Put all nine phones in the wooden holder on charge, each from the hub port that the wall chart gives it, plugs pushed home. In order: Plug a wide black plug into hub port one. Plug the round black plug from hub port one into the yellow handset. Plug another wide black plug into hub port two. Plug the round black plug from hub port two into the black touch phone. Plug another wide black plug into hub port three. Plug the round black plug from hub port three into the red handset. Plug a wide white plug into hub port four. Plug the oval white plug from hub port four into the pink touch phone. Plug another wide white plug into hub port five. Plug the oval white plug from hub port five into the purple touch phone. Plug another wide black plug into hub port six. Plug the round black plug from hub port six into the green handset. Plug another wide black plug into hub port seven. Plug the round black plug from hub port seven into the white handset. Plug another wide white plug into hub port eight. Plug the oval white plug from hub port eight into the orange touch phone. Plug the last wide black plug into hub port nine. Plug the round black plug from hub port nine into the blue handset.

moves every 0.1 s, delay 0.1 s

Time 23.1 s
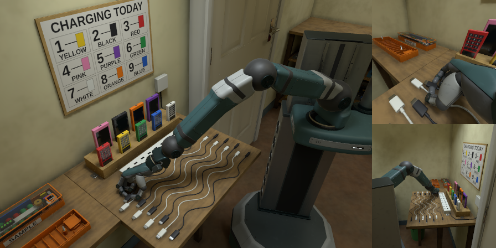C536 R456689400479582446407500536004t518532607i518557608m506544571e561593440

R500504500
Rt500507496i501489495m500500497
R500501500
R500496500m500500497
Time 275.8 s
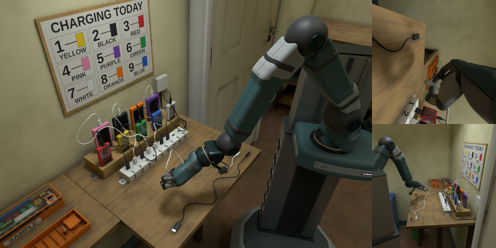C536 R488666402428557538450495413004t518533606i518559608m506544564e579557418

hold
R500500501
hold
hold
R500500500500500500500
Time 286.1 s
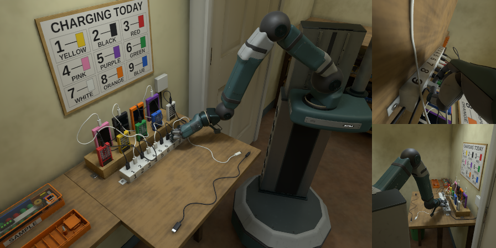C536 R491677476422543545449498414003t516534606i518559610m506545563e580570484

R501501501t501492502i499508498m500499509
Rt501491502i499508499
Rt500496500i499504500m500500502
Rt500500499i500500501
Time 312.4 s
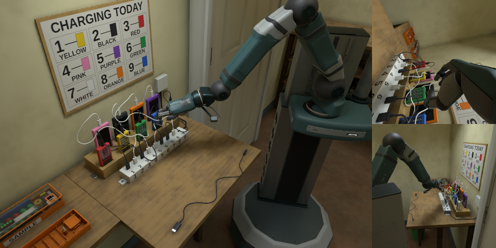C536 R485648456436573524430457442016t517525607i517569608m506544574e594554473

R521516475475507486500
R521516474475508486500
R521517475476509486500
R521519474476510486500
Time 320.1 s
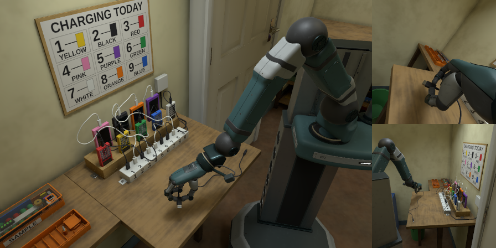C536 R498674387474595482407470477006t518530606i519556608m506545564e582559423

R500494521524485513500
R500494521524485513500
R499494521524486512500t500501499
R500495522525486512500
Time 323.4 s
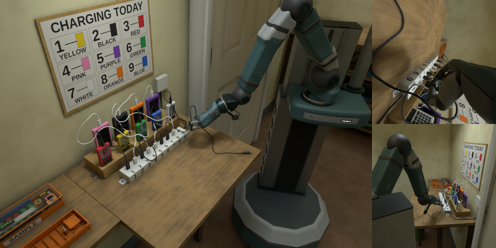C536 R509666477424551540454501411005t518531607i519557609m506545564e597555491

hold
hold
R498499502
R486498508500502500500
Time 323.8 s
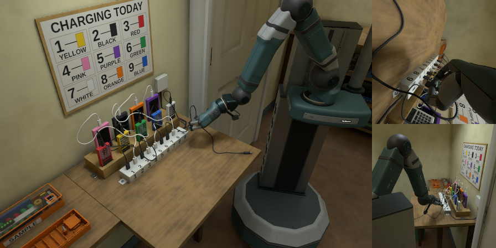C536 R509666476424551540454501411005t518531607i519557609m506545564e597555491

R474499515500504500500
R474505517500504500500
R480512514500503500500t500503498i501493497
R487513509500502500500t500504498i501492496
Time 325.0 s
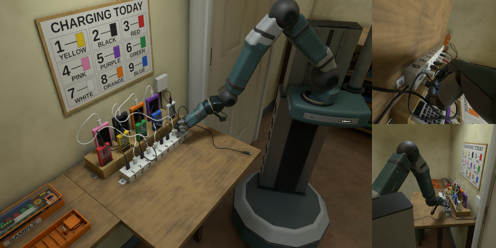C536 R496671484427551545448501415004t518532607i518557610m506545564e589562493

R500508496
R500505498
R500503500
R500503500
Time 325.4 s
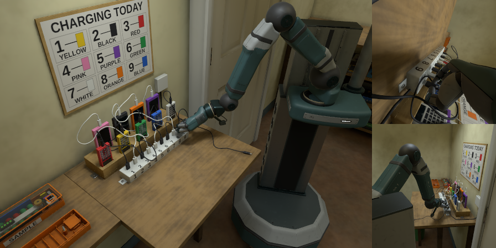C536 R496674483424548545450501414004t518532607i518557610m506545564e586565492

R500503500i502491495
Rt501505497i502490495
Ri502489494
Rt501506496m500500499
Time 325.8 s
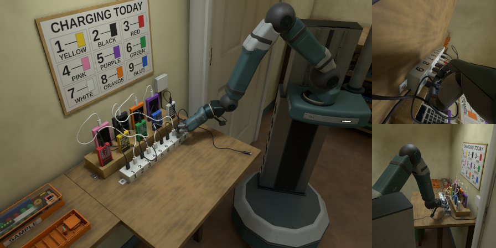C536 R496674483424547545450500414004t518532607i518557610m506545564e585565492

Rt501509495i503486492
Rt502516491i504481487m500500501
R500502500t502520487i505477483m500500501
R500505500
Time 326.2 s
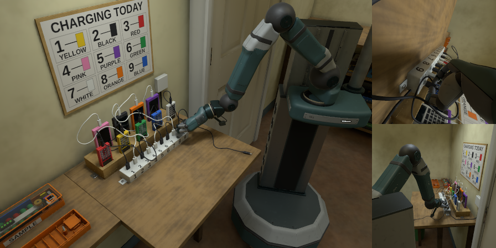C536 R496674483424547545450500414004t518532607i518557610m506545564e585565492

R501508500t502521487m500500499
R502511501
R502512501i505476482
R502511502
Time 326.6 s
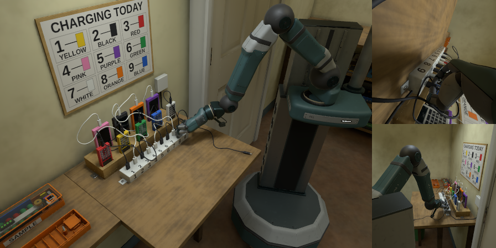C536 R496675483424547545450500414003t516533607i518557611m506545563e584566492

R501507502
hold
hold
R501504502t504519489i505478484
R501502502t503510495i502489491m500499505
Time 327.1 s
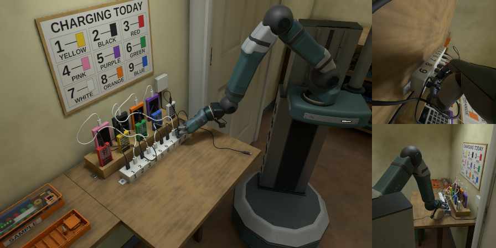C536 R496676483424547545450500414003t516533607i518558611m506545563e584567492

R501501502t502499499i500504496m500498508
Rt501494501i499509497m500499506
Rt501492502i499509498m500500503
Rt500494501i499507500m500500502
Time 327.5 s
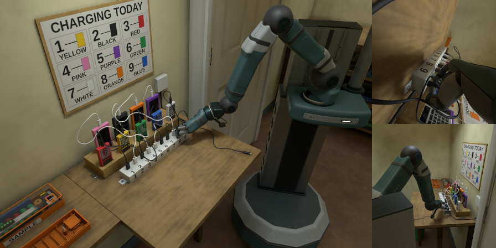C536 R497677483424548545449501414008t517530607i518563607m506543570e584567492

Rt501498499i500502500m500500504
Rt500501498m500500504
R502499499t500501499i500499500
R512493491500498500500
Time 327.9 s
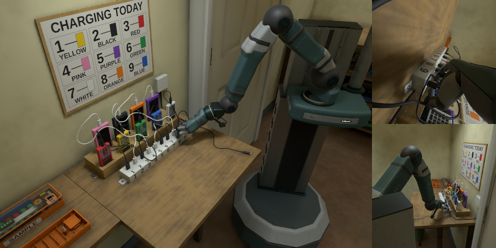C536 R497676484424548545449501414013t517527607i517567608m506543574e584567492

R524486485501496499500
R535485491506494493500
R541488502512494486500
R541494513516493481500
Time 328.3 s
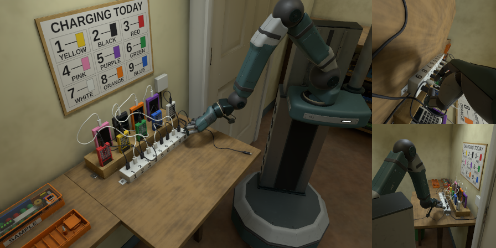C536 R508672480425550543455509411013t517527606i517567608m506543574e591560491

R539499520517493479500
R538502524517493477500
R539502526516492476500
R539501526515492476500
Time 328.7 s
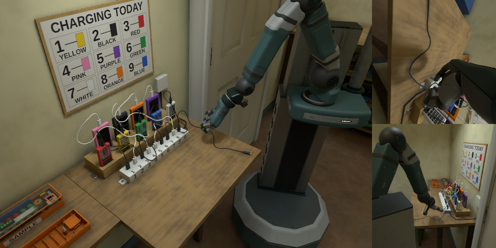C536 R525672488436560549472541413013t517527606i517567608m506543574e605550495

R539501526513491475500
R539502527512491474500
R539502527510490474500
R539502528508490473500
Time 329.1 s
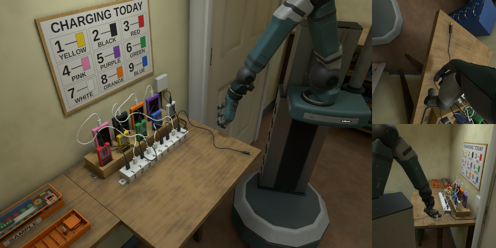C536 R542673498452570553502562421013t517527606i517567608m506543574e614545498

R540502529506490472500
R540502529504491472500
R540502529501492472500
R540502529499493471500
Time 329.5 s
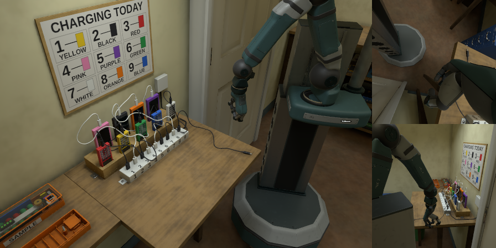C536 R560674510473580553537560429013t517527606i517567608m506543574e615545501

R540502528496494471500
R540502527493496472500
R540502525490498473500
R535502523489500476500
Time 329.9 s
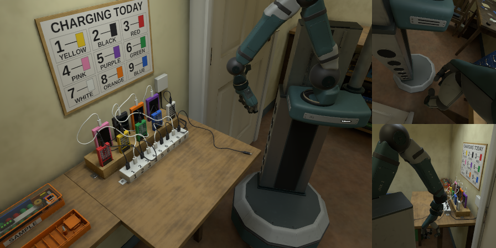C536 R578675522502589545562534430013t517527607i517567608m506543574e609548507

R529503519489501480500
R523502514491502485500
R516501510493502489500
R508501505496502494500
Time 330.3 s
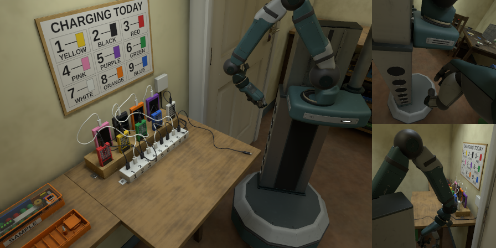C536 R591676529526591531567507426013t517527607i517567608m506543574e602553516

hold
hold
hold
hold
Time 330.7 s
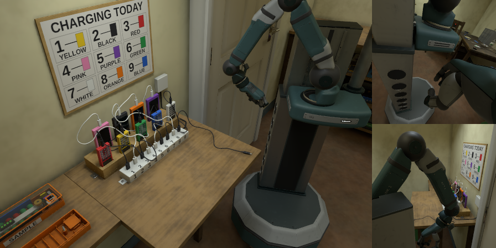C536 R592676530529591529566503425013t517527607i517567608m506543574e600554519

R500500500500500500500 B506500496
B516500490
B527500482
B538499476
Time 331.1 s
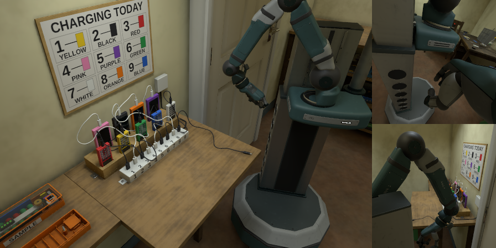C536 R591676527530591529565503424013t517527607i517567608m506543574e599554516

B548499469
B555498465
B561498460
B566497458
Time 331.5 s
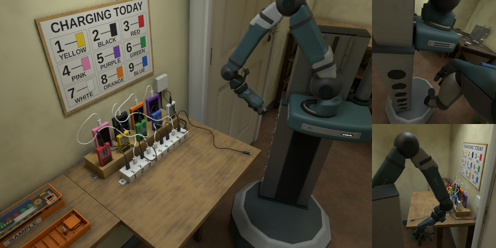C536 R588676515532591526559503419013t517527607i517567608m506543574e595554502

B568497457
B568497458
B567498460
B562498462
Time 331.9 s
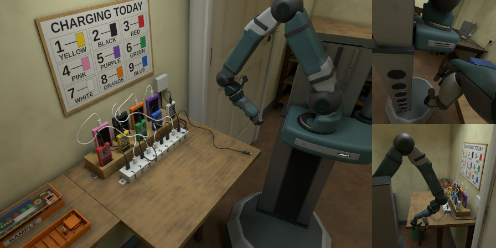C536 R579676493535591522547503412013t517527607i517567608m506543574e586554482

B557498463
B549498468
B540499475
B529499483
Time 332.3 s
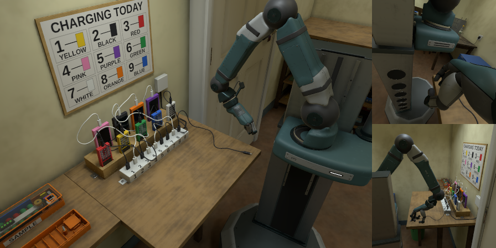C536 R571676478538591518537503407013t517527607i517567608m506543574e576554466

B519499489
B509500494
B511500491
B524499480
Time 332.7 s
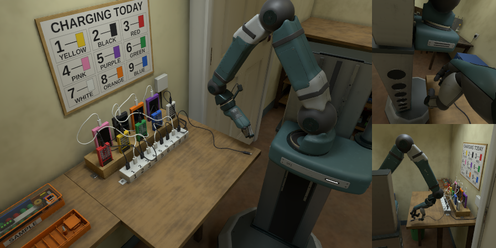C536 R568676473538591517535503406013t517527607i517567608m506543574e572554460

B540498468
B550498461
B553498460
B549498462
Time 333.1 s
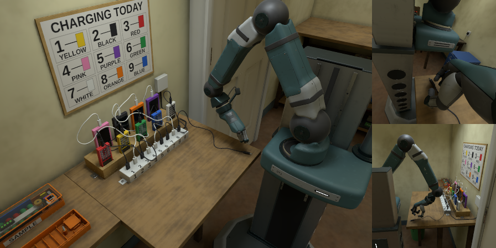C536 R563676465539591513527503404013t517527607i517567608m506543574e565554452

B540499468
B525499480
hold
hold
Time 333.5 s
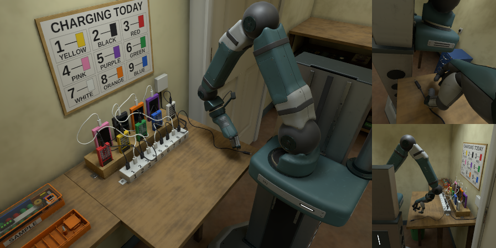C536 R555676456540591510517503402013t517527607i517567608m506543574e556554443

hold
hold
hold
hold
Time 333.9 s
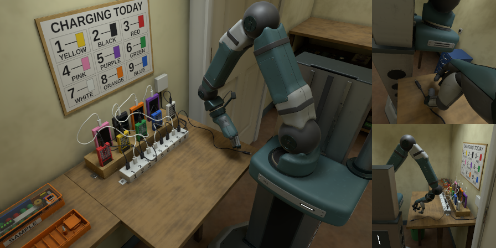C536 R555676457540591510518503402013t517527607i517567608m506543574e556554443

hold
hold
R509510500499502501500
R518519501498504502500
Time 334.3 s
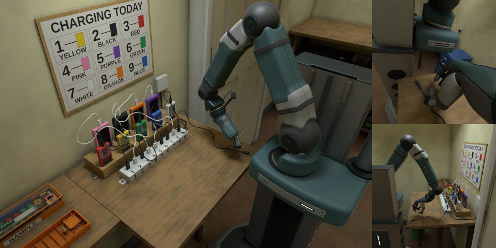C536 R556676457540591510517503402013t517527607i517567608m506543574e556554443

R520521501498505502500
R517519501499505502500
R513516500499504502500
R509512500499503501500
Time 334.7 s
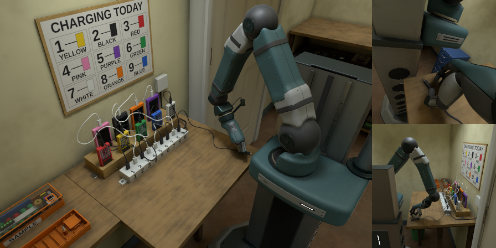C536 R564685457538592504510500400013t517527606i517567608m506543574e558558450

R506510500
R503508500500501500500
R501506500501501500500
R500505500
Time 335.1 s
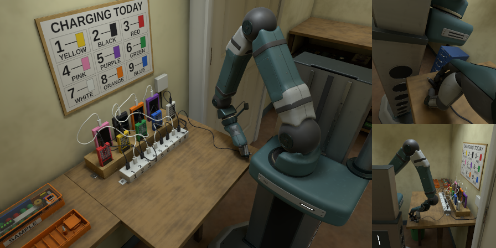C536 R566689457537593502507500400013t517527606i517567608m506543574e559560454

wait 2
Rt500504501i500496501
hold
Ri501495500
Rt500503500i501495500
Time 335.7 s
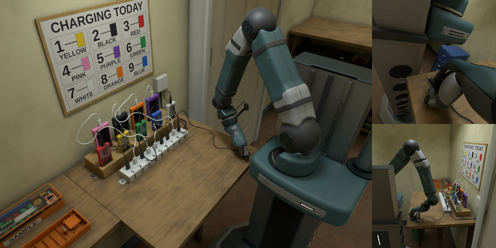C536 R566690457537593503507500400011t518528606i517565608m506543574e558561454

Ri501495500
Rt499502500i500495500
Rt499497500i500495500
Ri500496500
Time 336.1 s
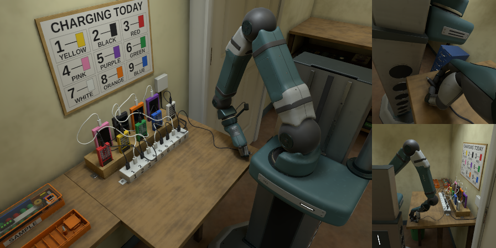C536 R566690457537593503507500400005t518532606i519559607m506543574e558561454

Ri500496501
Ri500496501
Ri500496501
Rt500501500i500499499
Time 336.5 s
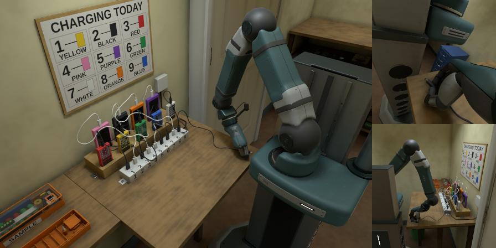C536 R566690457537593503507500400005t518529606i519555608m506543574e558561454

Rt500504499i501497498m500500498
Rt500508498i501495497m500500497
Ri501494497m500500497
Rt500507498i501493497m500500497
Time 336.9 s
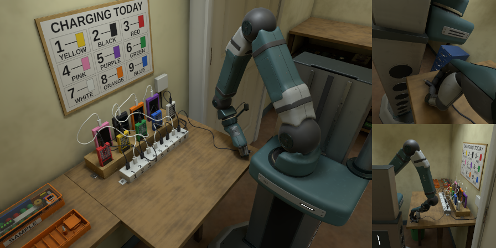C536 R566690457537593503507500400001t518532605i519553607m506543573e558561454

Rm500500497
Rm500500497
Ri502492496m500500497
R500501499
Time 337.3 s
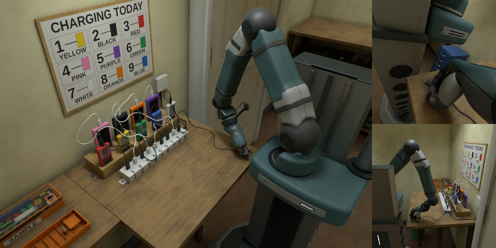C536 R566690457537593503507500400000t518534606i519553608m506543569e558561454

R500496499m500500497
R500489499
R500481499t500504497m500500497
R498476500502500500500t500501498i497494496
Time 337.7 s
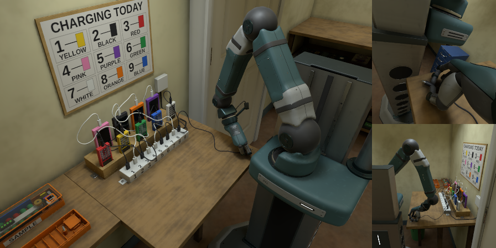C536 R566688457537593503507500400000t518534606i523553609m506544566e559559453

R488474503509499502500t501500499i497495497m500501498
R476475505517498504500i498495496
R466477507523499507500i501496497
R460479509526501511500t500502498
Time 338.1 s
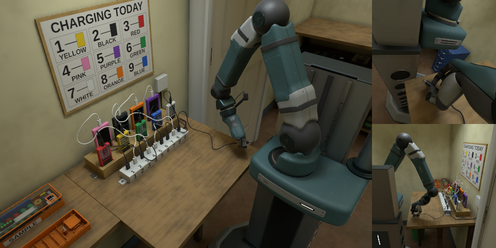C536 R561677459535593515508513401000t518533606i519553608m506544563e563551441

R459480510526504514500t500503498i501495497
R459481511525506517500t500504498i500494497
R460481512524507519500i501493496
R460482512521508521500t501505497i502492495
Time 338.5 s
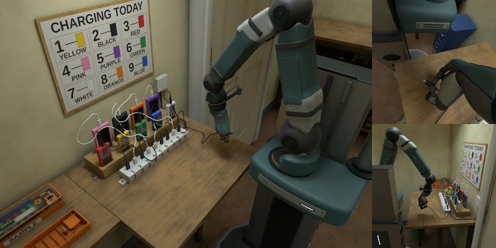C536 R542668463519586548498549413000t518534606i519553608m506544563e570543423

R460482512519510523500m500501500
R459482512518510524500t500505496i501491494
R458482511516510525500
R457483509513510527500
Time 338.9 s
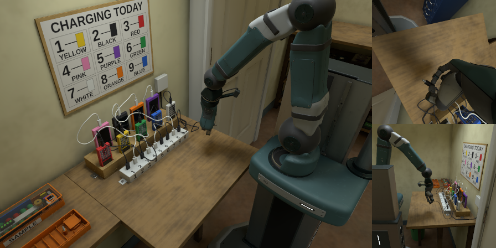C536 R525660469502572569468566432000t519534606i521553608m506545563e577540414

R457483509512510528500
R458483510510509529500
R459483510508509529500
R459483510507508530500
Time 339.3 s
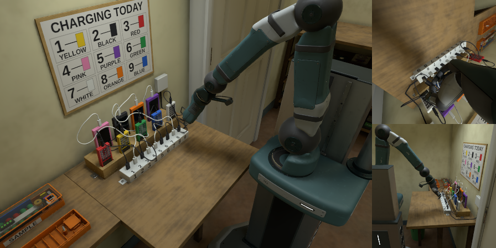C536 R507652474488557581435557451000t518534606i520553608m506545563e579540412

R459483510506507530500
R460484510505506530500
R461486510504504529500
R464489510504503527500
